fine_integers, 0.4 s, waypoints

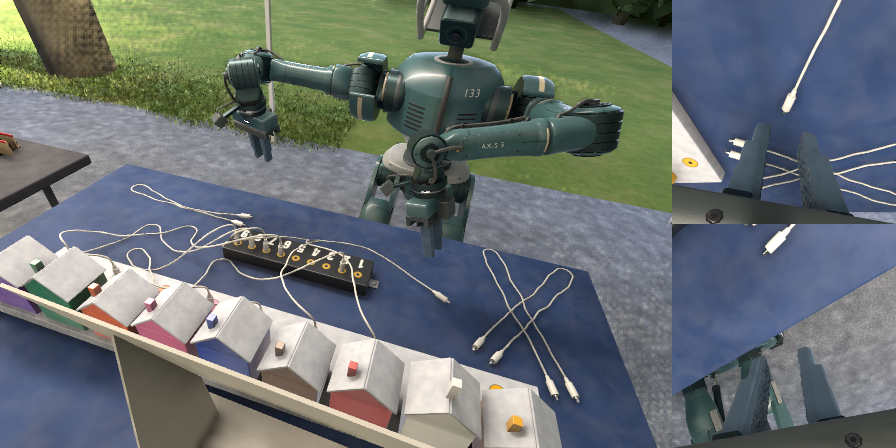R 329 -414 173, -18 6 -98, -34 -94 0, 24. L 483 43 129, 14 30 -95, -92 39 -1, 24. Base. Camera 1067 -26 597, -77 -19 -62, -29 96 7
32882,-41375,17262,-30501,5327,2867,2394,48290,4253,12906,-15773,23714,2489,2395,0,0,0

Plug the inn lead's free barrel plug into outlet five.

32895,-41375,17257,-30501,5329,2855,2394,46176,5493,8803,-10826,23166,3392,2395,8,-4,1
